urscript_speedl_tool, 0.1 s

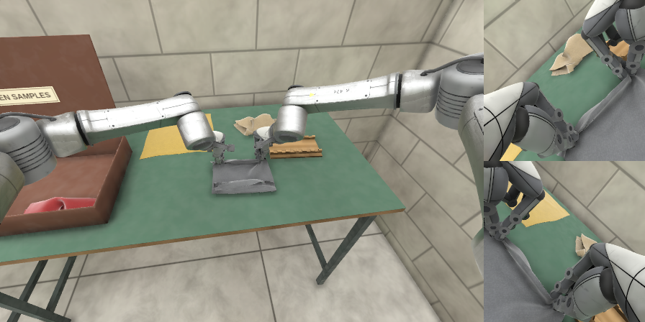R 69 513 568, 0 100 5, -39 -5 92, 0, tips 17 43 135, 28 51 135, 7 52 136, -11 47 60. L -80 513 547, 0 100 5, -16 5 -99, 0, tips 18 -45 135, 27 -49 134, 7 -53 135, -11 -47 60. Base. Camera 1374, 0 69 72, 100 0 0

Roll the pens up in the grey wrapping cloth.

speedl(in_tool([0.006, -0.026, -0.042, -0.05, 0.03, 0.00]), a=5) # right
rq_move(255) # right
set_thumb([0.000, 0.000, 0.000]) # right
set_index([0.000, 0.000, 0.000]) # right
set_middle([0.000, 0.000, 0.000]) # right
set_ring([0.000, 0.000, 0.000]) # right
speedl(in_tool([0.009, 0.025, -0.042, 0.03, -0.01, 0.00]), a=5) # left
rq_move(255) # left
set_thumb([0.000, 0.000, 0.000]) # left
set_index([0.000, 0.000, 0.000]) # left
set_middle([0.000, 0.000, 0.000]) # left
set_ring([0.000, 0.000, 0.000]) # left
set_base([0.000, 0.000, 0.00])
